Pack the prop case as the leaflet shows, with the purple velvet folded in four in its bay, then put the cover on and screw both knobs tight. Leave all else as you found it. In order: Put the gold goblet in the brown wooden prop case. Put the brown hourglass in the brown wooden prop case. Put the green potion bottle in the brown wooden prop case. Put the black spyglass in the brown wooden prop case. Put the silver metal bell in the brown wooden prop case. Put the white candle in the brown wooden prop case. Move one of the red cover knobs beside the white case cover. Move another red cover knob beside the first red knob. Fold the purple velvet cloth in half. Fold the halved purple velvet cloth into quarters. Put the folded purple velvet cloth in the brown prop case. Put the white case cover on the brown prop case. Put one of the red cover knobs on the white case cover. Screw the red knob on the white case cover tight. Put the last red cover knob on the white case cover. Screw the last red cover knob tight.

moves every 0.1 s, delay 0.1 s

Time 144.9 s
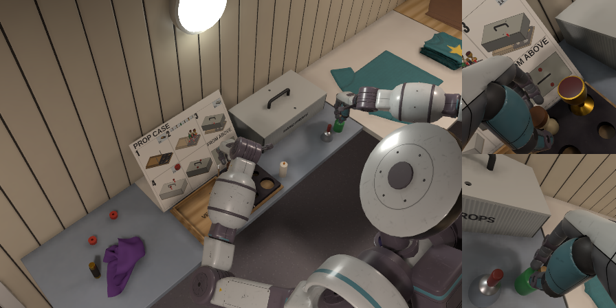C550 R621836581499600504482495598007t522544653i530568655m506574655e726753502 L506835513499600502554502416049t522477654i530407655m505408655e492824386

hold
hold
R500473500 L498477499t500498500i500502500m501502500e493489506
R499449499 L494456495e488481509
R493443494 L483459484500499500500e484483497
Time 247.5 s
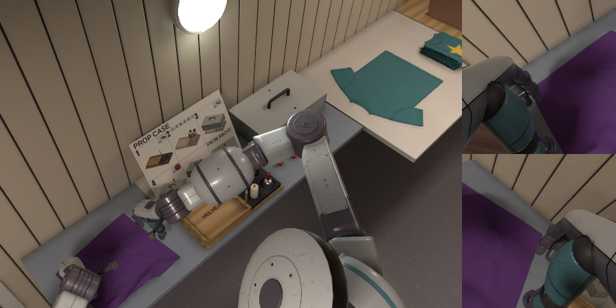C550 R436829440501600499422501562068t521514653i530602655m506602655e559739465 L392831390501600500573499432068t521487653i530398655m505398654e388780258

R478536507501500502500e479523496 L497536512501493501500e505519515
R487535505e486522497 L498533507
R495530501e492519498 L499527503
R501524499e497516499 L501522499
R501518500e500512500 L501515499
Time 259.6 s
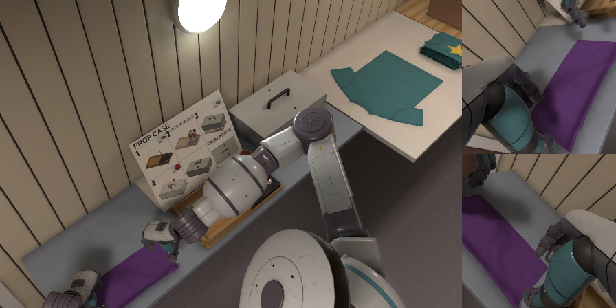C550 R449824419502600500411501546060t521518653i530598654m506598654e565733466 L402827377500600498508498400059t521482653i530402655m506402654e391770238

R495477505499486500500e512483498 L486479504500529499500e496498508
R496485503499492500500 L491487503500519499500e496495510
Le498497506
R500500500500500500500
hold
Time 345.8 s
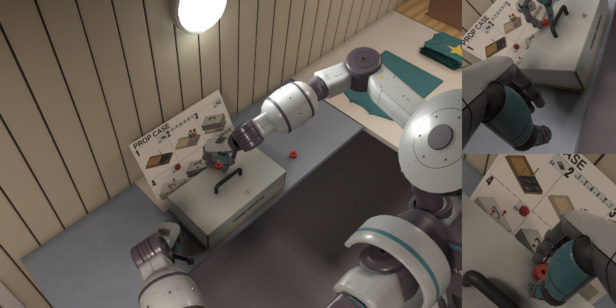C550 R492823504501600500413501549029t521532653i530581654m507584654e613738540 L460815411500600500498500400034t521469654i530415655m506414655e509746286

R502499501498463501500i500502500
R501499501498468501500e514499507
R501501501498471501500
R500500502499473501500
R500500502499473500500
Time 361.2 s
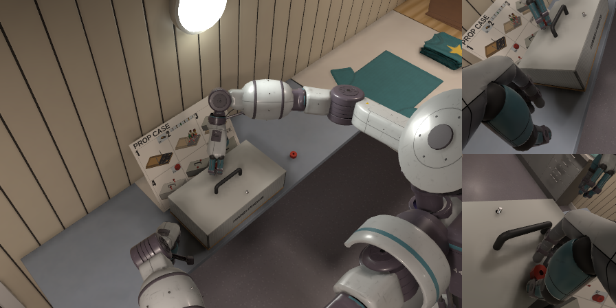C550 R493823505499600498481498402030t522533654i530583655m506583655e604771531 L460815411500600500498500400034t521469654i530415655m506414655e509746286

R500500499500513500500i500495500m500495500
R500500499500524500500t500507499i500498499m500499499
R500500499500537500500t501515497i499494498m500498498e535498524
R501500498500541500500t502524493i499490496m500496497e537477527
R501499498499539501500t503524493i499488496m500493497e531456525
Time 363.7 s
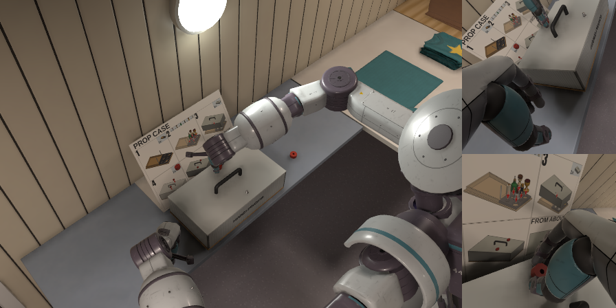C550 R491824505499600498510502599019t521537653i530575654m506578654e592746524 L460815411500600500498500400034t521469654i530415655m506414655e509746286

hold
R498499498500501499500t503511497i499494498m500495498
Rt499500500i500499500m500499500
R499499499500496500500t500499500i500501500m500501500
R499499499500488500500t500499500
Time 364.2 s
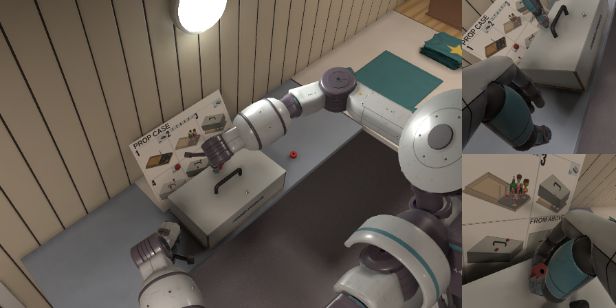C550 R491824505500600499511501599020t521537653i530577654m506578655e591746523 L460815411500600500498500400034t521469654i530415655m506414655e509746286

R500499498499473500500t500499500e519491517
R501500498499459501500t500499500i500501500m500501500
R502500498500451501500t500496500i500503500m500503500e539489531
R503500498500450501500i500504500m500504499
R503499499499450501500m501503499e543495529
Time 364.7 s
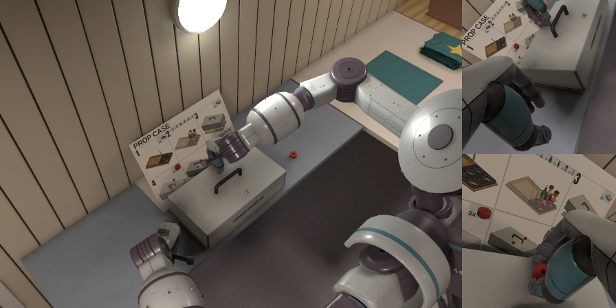C550 R491824504500600499456501590025t521534653i530579654m506581655e602741533 L460815411500600500498500400034t521469654i530415655m506414655e509746286

R502500500498451501500i500501500
R502499500498455502500i500501500m500501500e534500520
R502500500498460502500i500501500m499500500e525492513
R502500501499464501500t501500500
R501499502499468501500i500501500e512499506
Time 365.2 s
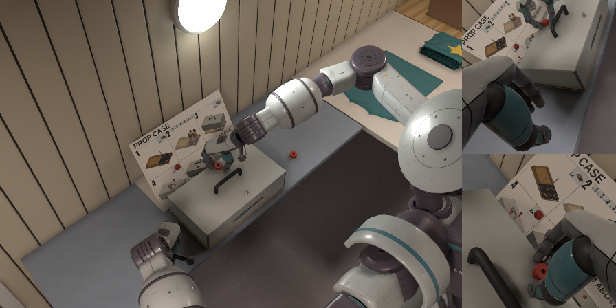C550 R492824504500600500403500526031t521532653i530582654m506584654e619738544 L460815411500600500498500400034t521469654i530415655m506414655e509746286

R501501502498471501500
R500500502498473501500
R500500502499473500500
R500500501499472500500e500539501
R500500500499472500500e500553499
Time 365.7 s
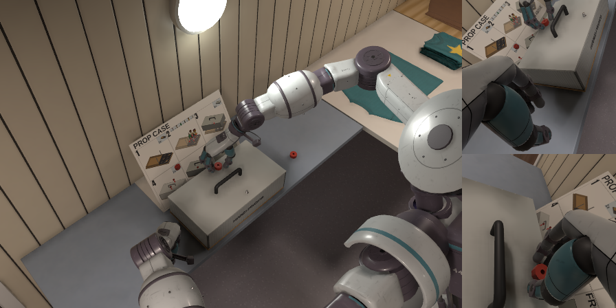C550 R493823504499600500404499471031t521532653i530583654m506584654e623743546 L460815411500600500498500400034t521469654i530415655m506414655e509746286

R500501501499472500500e494558493
R500500501500467500500e485557485
R501501501500462500500
R501503501500458499500
R500500501500455499500
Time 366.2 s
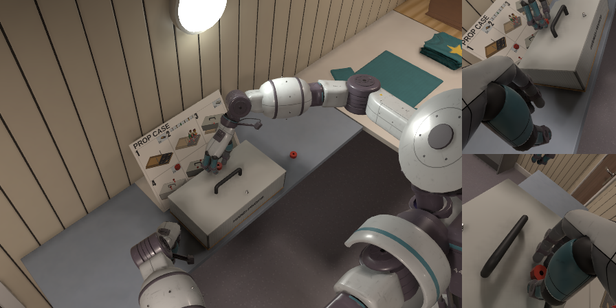C550 R493823505498600499437498422031t521532653i530583654m506584654e618769541 L460815411500600500498500400034t521469654i530415655m506414655e509746286

R500500500500464499500
R499500500500482498500
R500499500501495498500
R501499500
hold
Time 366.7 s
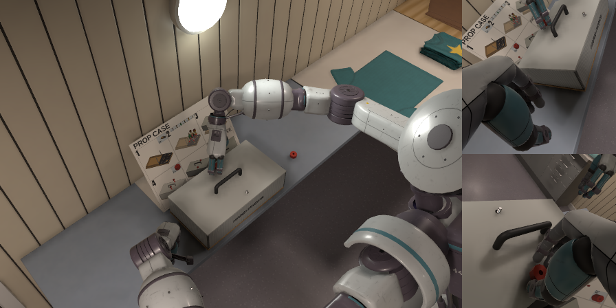C550 R493823505499600498482498402031t521532653i530583654m506584654e604770531 L460815411500600500498500400034t521469654i530415655m506414655e509746286

hold
R500500500500501500500t500501500i499499500m500499500
R500500500500503500500t500505500i499496500m500496500
R500500500500508500500
R500500499500515500500t500504500i500495500m500496500
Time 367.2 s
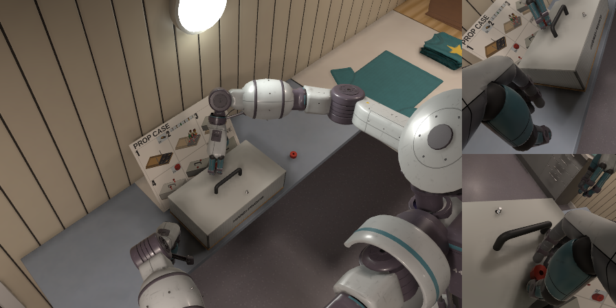C550 R493823505500600499479499402029t521533653i530582654m506583654e605770532 L460815411500600500498500400034t521469654i530415655m506414655e509746286

R500500499500529500500t500499500i500495500m500496500e529500520
R500500499500540500500m500496500e538494526
R501500498499542500500t501505499i500498499m500501500e537477526
R500500498499539501500t502515497i500494498m500499499e529456522
R500500499499535501500t502522494i500489496m500496498e521449516
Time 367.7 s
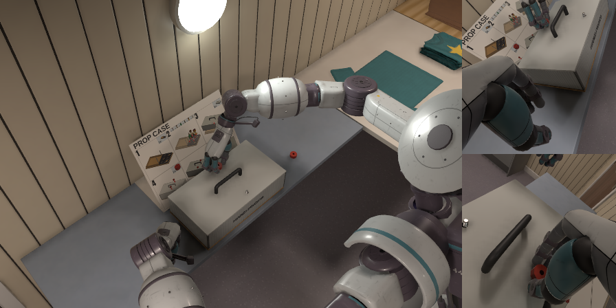C550 R493824504501600499431500427023t521534653i530576655m506578654e618766542 L460815411500600500498500400034t521469654i530415655m506414655e509746286

R500500499499531501500t503523493i500487496m500493497
R500500499499529501500i500487495m501491497e509468505
R500500499500528501500e501463500
R500500499500527500500i499487496
R500500499500527500500m500491497
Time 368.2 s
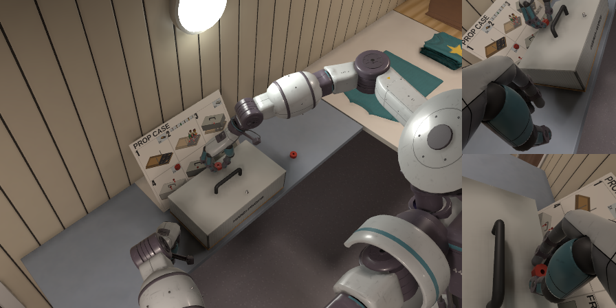C550 R493823504500600498403500478018t521538653i530575654m506579654e624744546 L460815411500600500498500400034t521469654i530415655m506414655e509746286

R500500500500528500500e494486496
R500501500501531499500
R499500500501536499500
R499500500501540499500e478499488
R499500500501543499500e471497483
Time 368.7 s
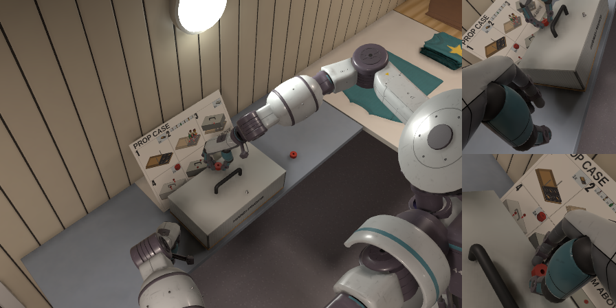C550 R492823504500600498406501533018t521539652i530575654m506579654e619738543 L460815411500600500498500400034t521469654i530415655m506414655e509746286

R499500500501546499500
R500500500501547499500e461501474
R500500500501543498500
R500500500501533498500
R501500500501525498500e477504482
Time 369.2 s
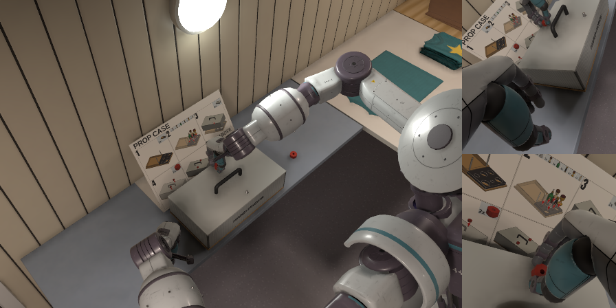C550 R491823505498600497460502591018t521538653i530575654m506579654e603739533 L460815411500600500498500400034t521469654i530415655m506414655e509746286

R501500499501522498500
R501500499501521498500
R500500499500521499500
R501499499500518499500
R501499499500510499500
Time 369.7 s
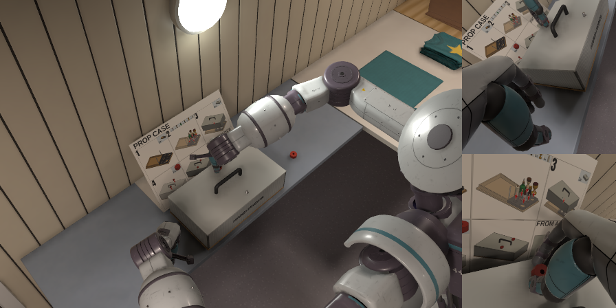C550 R491823505499600498501502600018t522538653i530575654m506578654e593742525 L460815411500600500498500400034t521469654i530415655m506414655e509746286

Re496498496
hold
R501500498500500499500
Rt501512497i500492497m500495498
R501500498500501499500t500502500i500498500m500499500
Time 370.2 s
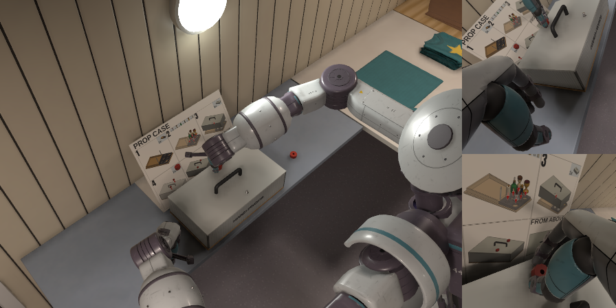C550 R491823505499600499510501600018t522538653i530575654m506578654e591743523 L460815411500600500498500400034t521469654i530415655m506414655e509746286

R501500498500500499500t500499500i500501500m500501500
R501500498499495500500
R501500499499485500500t500499500i500500499
R501500499500468500500t500499500i500500499m500500499e523489520
R502501498500455500500t500496500i500503500m500504500
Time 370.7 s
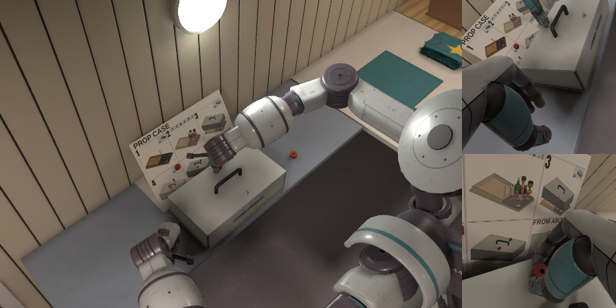C550 R491823505499600499500501600022t522537653i530578655m505580655e593742525 L460815411500600500498500400034t521469654i530415655m506414655e509746286

R503500498500450500500t500496500m500504500e540490531
R503500499499450501500e542492530
R502499499499450501500t500499500
R502499500499452501500i500502500m500499500e539499524
R502501501499457501500m500499500e531499518
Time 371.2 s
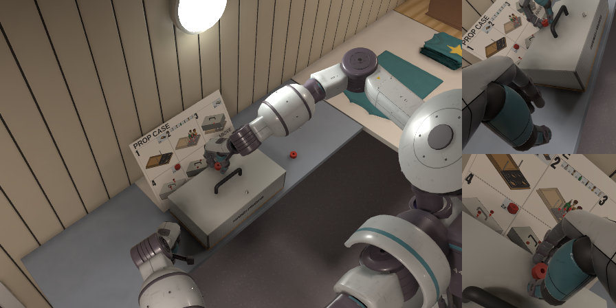C550 R492823504501600500423501564029t522533653i530581655m505584654e611737539 L460815411500600500498500400034t521469654i530415655m506414655e509746286

R502499501498461502500i500502500e523493512
R502500501498465501500
R501499502499469501500
R500500501499472501500
R500499501498473501500
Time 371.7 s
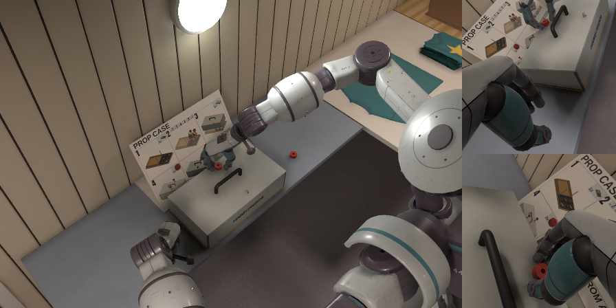C550 R493823504500600500400500499030t522533653i530583655m505583654e622736544 L460815411500600500498500400034t521469654i530415655m506414655e509746286

R500500502499473500500
R500501502499473500500e502542502
R500500500499473500500e499554499
R500501501499472500500e494558494
R500501501500467500500t500499500e484559485
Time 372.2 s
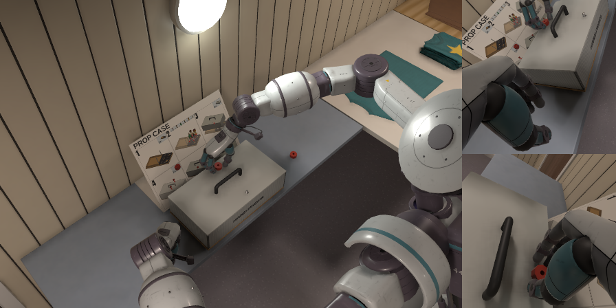C550 R493823504499600499413499450030t522533653i530583655m505583654e623753546 L460815411500600500498500400034t521469654i530415655m506414655e509746286

R500501502500462500500e474552477
R500501502500458499500
R500502501501455499500
R499499500500465499500
R500499499500483499500
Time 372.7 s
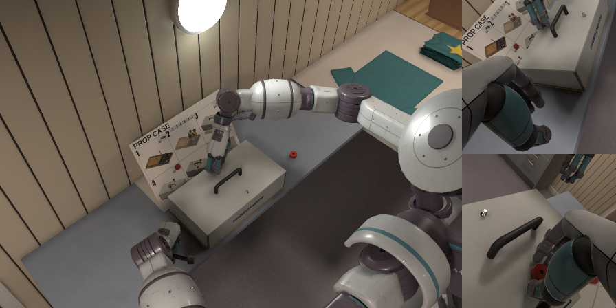C550 R493824505498600499467498406031t521532653i530583655m505583654e609773535 L460815411500600500498500400034t521469654i530415655m506414655e509746286

hold
hold
hold
hold
R499501500500501499500t500501500i500498500m500498500
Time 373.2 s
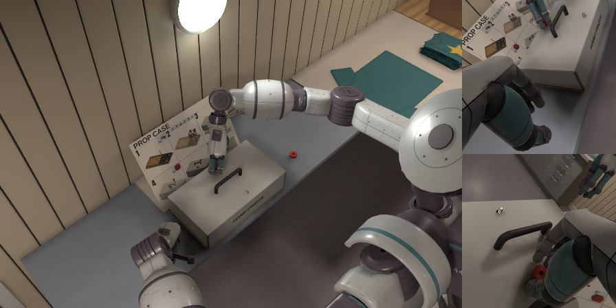C550 R494823505499600498482498402031t521532653i530583655m505583654e604772531 L460815411500600500498500400034t521469654i530415655m506414655e509746286

R500500500500503499500t500504500i500495500m500495500
R500500500500508500500
R501500500500514500500t500504500i500495500m500495500
R501500499500521500500t500501500i500499500m501500500e522502515
R500500499500526500500t501508498i500495498m501498499
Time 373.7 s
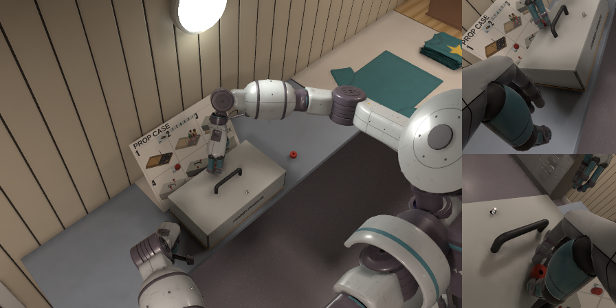C550 R493823505500600499470499405024t521534653i530578655m505578654e607773533 L460815411500600500498500400034t521469654i530415655m506414655e509746286

R500499498499527501500t502517496i499490497m500496498
R500500498499528501500t503522493i499487495m500493497e526498516
R500499498500528501500
R499499498500528501500t503522494i500487496m501492498
R499499498499528501500
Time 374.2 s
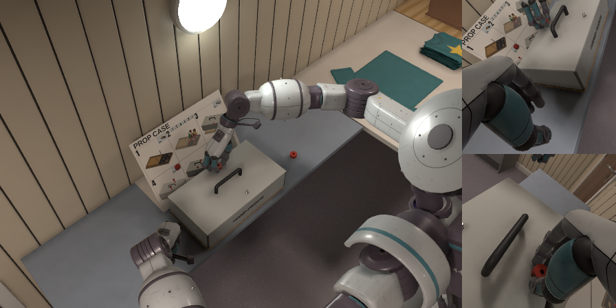C550 R493824505500600499428500431019t521537652i530576654m506578654e620771542 L460815411500600500498500400034t521469654i530415655m506414655e509746286

R499499498499528501500e514488509
R500499498500527500500t503522493
R499499498500527500500
R499500498500528500500
R499499498500528500500
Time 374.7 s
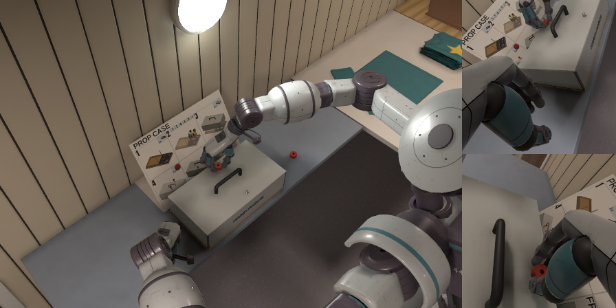C550 R493824504500600499403500475019t521537653i531575654m506578655e626766546 L460815411500600500498500400034t521469654i530415655m506414655e509746286

R499499498500528500500e496496499
R499499498500528500500
R499499498500528500500
R499499498501528500500e486500493
R499499498501528499500
